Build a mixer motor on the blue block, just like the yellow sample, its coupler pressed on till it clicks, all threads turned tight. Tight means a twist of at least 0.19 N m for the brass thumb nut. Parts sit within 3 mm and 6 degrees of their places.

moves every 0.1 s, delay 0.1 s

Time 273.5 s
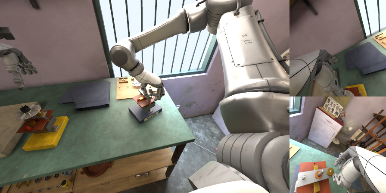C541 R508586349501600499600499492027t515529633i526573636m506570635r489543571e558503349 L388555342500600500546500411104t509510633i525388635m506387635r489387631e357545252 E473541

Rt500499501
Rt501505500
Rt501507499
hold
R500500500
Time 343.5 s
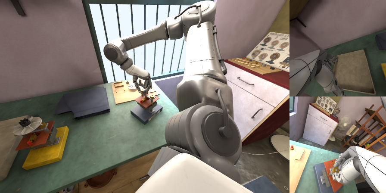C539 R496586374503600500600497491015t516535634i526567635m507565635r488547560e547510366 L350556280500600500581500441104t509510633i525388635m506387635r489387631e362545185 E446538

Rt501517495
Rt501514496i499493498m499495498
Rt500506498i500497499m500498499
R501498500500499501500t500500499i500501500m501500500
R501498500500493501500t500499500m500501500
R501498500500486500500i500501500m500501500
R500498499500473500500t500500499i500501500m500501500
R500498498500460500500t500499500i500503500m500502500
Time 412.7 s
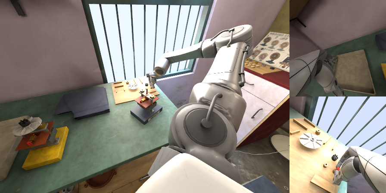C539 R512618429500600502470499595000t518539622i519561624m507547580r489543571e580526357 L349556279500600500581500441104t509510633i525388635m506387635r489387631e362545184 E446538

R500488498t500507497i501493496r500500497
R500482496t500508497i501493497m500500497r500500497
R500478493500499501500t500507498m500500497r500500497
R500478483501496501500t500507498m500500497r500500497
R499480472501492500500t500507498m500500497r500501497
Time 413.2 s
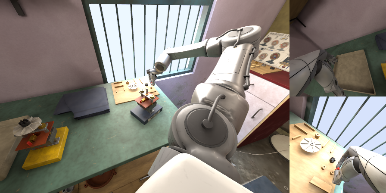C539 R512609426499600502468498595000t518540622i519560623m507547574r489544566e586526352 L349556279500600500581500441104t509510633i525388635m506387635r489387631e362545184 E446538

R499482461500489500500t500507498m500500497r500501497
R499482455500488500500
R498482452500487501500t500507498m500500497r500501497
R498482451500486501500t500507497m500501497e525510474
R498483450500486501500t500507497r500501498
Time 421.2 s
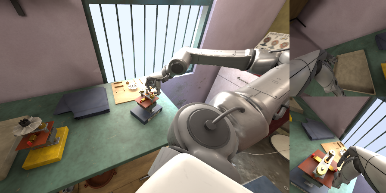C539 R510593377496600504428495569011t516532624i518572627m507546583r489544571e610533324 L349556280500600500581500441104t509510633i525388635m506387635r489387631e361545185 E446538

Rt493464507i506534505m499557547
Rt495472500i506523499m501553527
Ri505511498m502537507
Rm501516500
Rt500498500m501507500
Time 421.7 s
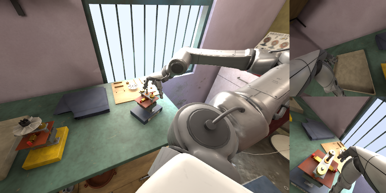C539 R510593377496600504428495569103t509491633i525613635m506609635r489544571e610533324 L349556280500600500581500441104t509510633i525388635m506387635r489387631e361545185 E446538

R500498499t501504501i500498501m501497500
R500492499t501507501i500495501m500495500
R500485499t501504500m500495500
R499478501500501500500t500501500i500496500m500496500
R497476505500502500500i500497500m500498500
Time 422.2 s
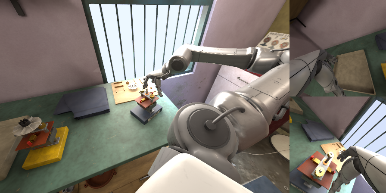C539 R510589377496600504428495569096t510495634i526608636m507607635r489544571e610533324 L349556280500600500581500441104t509510633i525388635m506387635r489387631e361545185 E446538

R490485516500506500500e488494520
R483497527500510500500t499496500i500501500m500499500e478491533
R477508537500514499500t499501500i500499500m500497500r500500499e469486542
R474515542500516499500t500499499i500500499m500499500r500500501e461484546
R472518543500516499500t501503500i500499500m500501500e459486545
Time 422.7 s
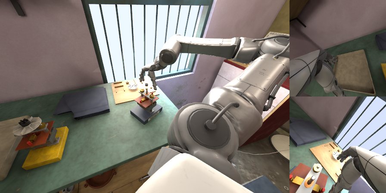C539 R501588393497600503443496582093t509495634i526605636m507604635r489544571e598527341 L349556280500600500581500441104t509510633i525388635m506387635r489387631e362545185 E446538

R473518543500516500500t500503500m500499500r500500501
R473518543501516500500t500502500m500501500
R473518544501516500500
R473518544501517499500
R474518543501516499500
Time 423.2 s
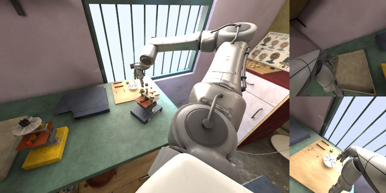C539 R488597414499600501466498594092t510497634i526605636m507605635r489544572e579523357 L349556280500600500581500441104t509510633i525388635m506387635r489387631e362545185 E446538

R477518537501514500500
R482516529501511500500
R490514516501507500500
R497512505
R500506500e491499503
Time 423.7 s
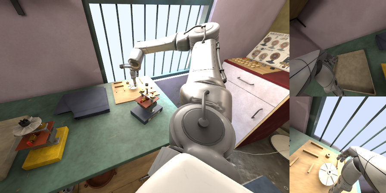C539 R478607429500600501485499599092t510497634i526605636m507605635r489544572e557525369 L350556279500600500581500441104t509510633i525388635m506387635r489387631e362545184 E446538

R500502499
hold
hold
hold
hold
R497502498
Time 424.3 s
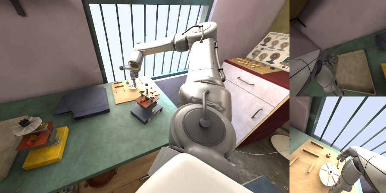C539 R478608430500600501485499599092t510497634i526605636m507605635r489544572e556524369 L350556279500600500581500441104t509510633i525388635m506387635r489387631e362545184 E446538

R493507498
R493512498
R496515498
R498514498
R500511498
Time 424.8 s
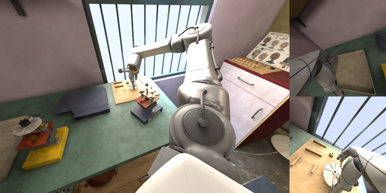C539 R476614429500600501485499599092t510497634i526605636m507605635r489544572e552526371 L350556279500600500581500441104t509510633i525388635m506387635r489387631e362545184 E446538

R500505499
R500501499
hold
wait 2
Rt500503500i500498500m500496500
Rt501506500i500494500m500493500
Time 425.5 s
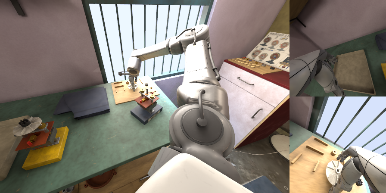C539 R475616429500600502485498599092t510497634i526605636m507605635r489544572e551527371 L350556279500600500581500441104t509510633i525388635m506387635r489387631e362545184 E446538

Rt501509500i500491500m500490500
Rt501504500i500491500m500495500
Rt501504500i500497500m500495500
Rt500501500i500502500m500499500
Rt500506500i500501500m500498500r500500499
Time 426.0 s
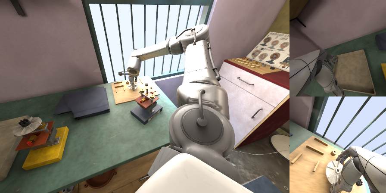C539 R475616429500600502485498599076t511504634i526595636m507596635r489544572e551527371 L350556279500600500581500441104t509510633i525388635m506387635r489387631e362545184 E446538

Rt500510501i500497500m500496500r500500497
Rt500512500i500495500m500494499r500500497
Rt500511500r500500497
R500495498t500511500i499495500m500493499r500500497
R500490498t500511500r500500497
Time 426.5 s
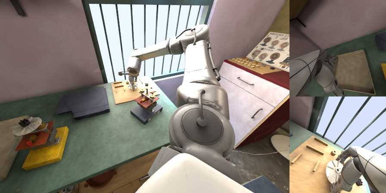C539 R475616429500600502485498599074t511506634i526596636m507596635r489544568e551527371 L350556279500600500581500441104t509510633i525388635m506387635r489387631e362545184 E446538

R500482498t500511500r500500497
R501473498t500511500m500493500r500501497
R503468495501501500500t500511500r500501497
R505469489500502500500t500511500r500501497
R508471479500504500500t500511500r500501497
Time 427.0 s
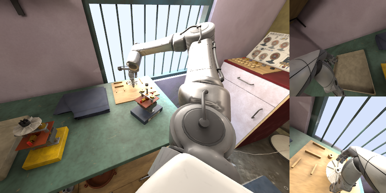C539 R476605428499600502486498599074t511506634i526596636m507596635r489545563e557524368 L350556279500600500581500441104t509510633i525388635m506387635r489387631e362545184 E446538

R511472469500505500500t500511500
R515472461500507500500t500511500r500501499
R518473456499508499500t500511500
R520474453499509499500t500511500
R520475452499509499500t500511500
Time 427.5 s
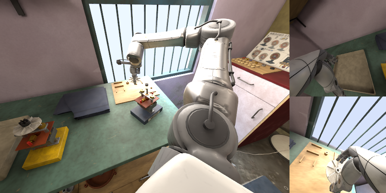C539 R483591410499600503498497600074t511506634i526596636m507596635r489546560e569521362 L350556279500600500581500441104t509510633i525388635m506387635r489387631e362545185 E446538

R519476452499508499500t500511500
R519475452498508499500t500511500
R519475452498509499500t499511500
R520475452499509499500t499511500
R519476454499508499500t499511500
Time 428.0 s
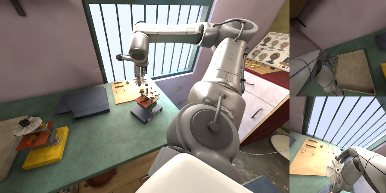C539 R494578385499600502514498599074t511506634i526596636m507596635r489546560e579521356 L349556280500600500581500441104t509510633i525388635m506387635r489387631e362545185 E446538

R517478458498508499500t499511500
R513485466498506499500t499511500
R509494476499504499500t499511500
R505502486499503499500t499511500
R502508493t499511500
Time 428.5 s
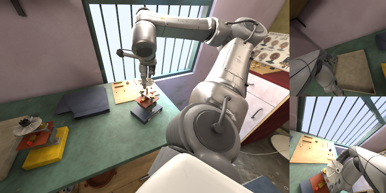C539 R501570369499600502524498597074t511506634i526596636m507596635r489546560e581521355 L349556280500600500581500441104t509510633i525388635m506387635r489387631e362545185 E446538

R501509497t499511500
Rt499511500
R500500499t499511500
R500499499t499511500
Rt499511500
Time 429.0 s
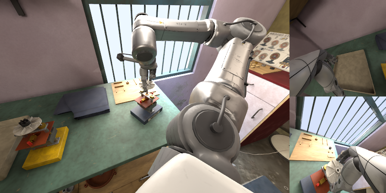C539 R501573368500600501525499597074t511506634i526596636m507596635r489546560e581521355 L349556280500600500581500441104t509510633i525388635m506387635r489387631e362545185 E446538

Rt499511500
Rt499511500
Rt499511499
Rt499511499
Rt499511500
R501499498501500499500t499511500
R501501498501500498500t498511500
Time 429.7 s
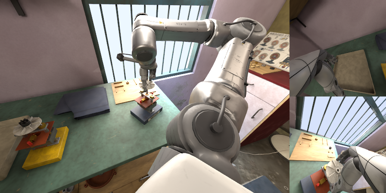C539 R501573368500600501525499597074t511506634i526595636m507596635r489546560e580521355 L349556280500600500581500441104t509510633i525388635m506387635r489387631e362545185 E446538

R501502499t498511500
R501503499t498511500
R501503498t498511500i500496500
R500503498t498512500
R500502499t498511500
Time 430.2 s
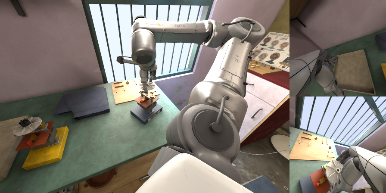C539 R502575368502600502525498597074t511506634i526595635m507596635r489546560e580520356 L349556280500600500581500441104t509510633i525388635m506387635r489387631e362545185 E446538

R500502499t498511500
Rt498511500i499493500m500491499
Rt498507499
Rt497504500i500496500m500494500
Rt497502500i500497500m501496500r500500501
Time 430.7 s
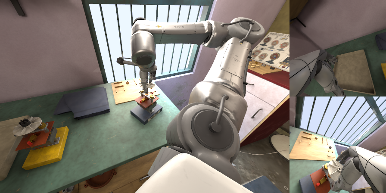C539 R502576368502600502525498597066t512511634i526592636m507593635r489546560e580521356 L349556280500600500581500441104t509510633i525388635m506387635r489387631e362545185 E446538

R500497498t498501500i500499500m501497500r500499503
R500495498t498502500r500499504
R500493499t499502500m500498499r500499504
R501492499t499502500r500499504
R501493499t499502500i499500500r500499503
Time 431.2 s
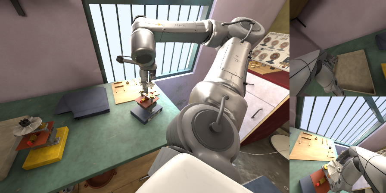C539 R501574368502600502525498597068t512508634i526592636m507593635r489545566e580520355 L349556280500600500581500441104t509510633i525388635m506387635r489387631e362545185 E446538

Rt499502500r500499503
Rt499502500
Rt499501500
Rt499501500r500500501
hold
Rt499502500i501500500
Rt499503500
Rt499503500
R499500497502501498500t499503500i499499500
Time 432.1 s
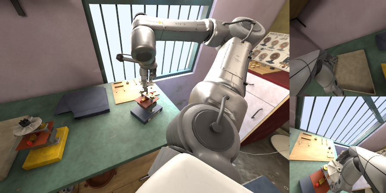C539 R502573368502600502525498597069t512508634i526593636m507593635r489544569e580520355 L349556280500600500581500441104t509510633i525388635m506387635r489387631e362545185 E446538

R497503495506503494500t499502500
R496505495508503493500t499502500
R497504496505502496500t499502500
R500502498t499502500
R502501500t499502500
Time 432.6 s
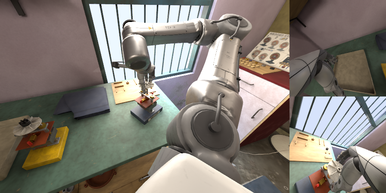C539 R501575367509599510528488595069t512508634i525593636m507593635r489544569e572518360 L349556280500600500581500441104t509510633i525388635m506387635r489387631e362545185 E446538

R501501500t499502500m499499500
R499500498t500502500
Rt500501500
R500499497r500500501
R502499497
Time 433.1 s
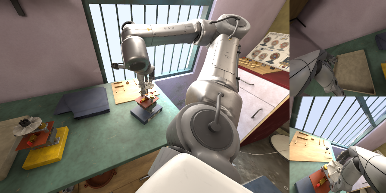C539 R500576367509599509528488595069t512508634i525593636m506593635r489544569e571518360 L349556280500600500581500441104t509510633i525388635m506387635r489387631e362545185 E446538

R503500499
hold
R500500500
R499501499
hold
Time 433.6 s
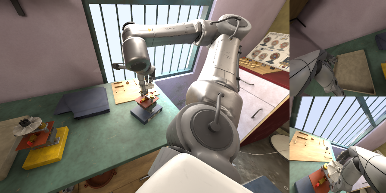C539 R501576367509599509528488595069t512508634i525593636m506593635r489544570e571518360 L349556280500600500581500441104t509510633i525388635m506387635r489387631e362545185 E446538

R500501498
hold
hold
hold
R501503499
R501507499
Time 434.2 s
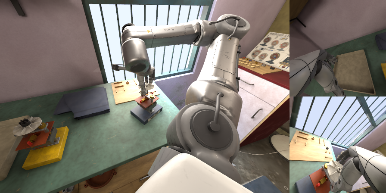C539 R501577367509599509528488595069t512508634i525593636m506593635r489544570e571519360 L349556280500600500581500441104t509510633i525388635m506387635r489387631e362545185 E446538

R501511499
R500513499500499500500
R500512499
R501508499
R501504499i500501500m500501500r500500501
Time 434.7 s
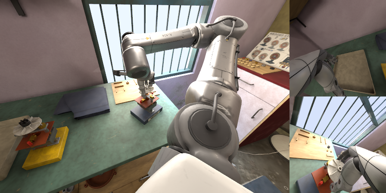C539 R501583367509599509527488595069t512507634i525592636m506592635r489544570e570519361 L349556280500600500581500441104t509510633i525388635m506387635r489387631e362545185 E446538

R500502499501500500500
hold
Rt500503500
R501499500
hold
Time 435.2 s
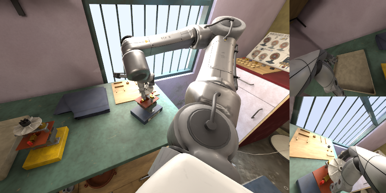C539 R501585367509599510527488595070t511507634i525593636m506593635r489544571e569519362 L349556280500600500581500441104t509510633i525388635m506387635r489387631e362545185 E446538

R501499499t501504501
hold
hold
hold
Rt501505500
hold
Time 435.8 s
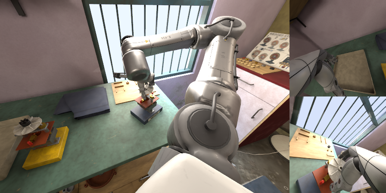C539 R501584367509599510527488595070t511507634i525593636m506593635r489544571e570519362 L349556280500600500581500441104t509510633i525388635m506387635r489387631e362545185 E446538

Rt500501500i500498500m500498500
Rt500499500i500495500m500495500
R500500499t500499500i500492500
R500500498i500495500m501495500
R500499497i500495500m501495500
